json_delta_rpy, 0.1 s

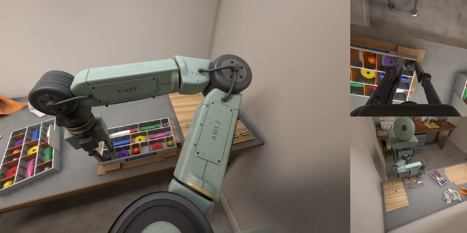R 499 153 859, 0 0 -100, -20 98 0, 31. Base. Head -14 46. Camera 234 -20 1262, 67 -17 -72, -24 -97 0

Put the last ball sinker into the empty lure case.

{"arm": {"position": {"x": 0.3, "y": -1.1, "z": 3.3}, "grip": 0.30}}
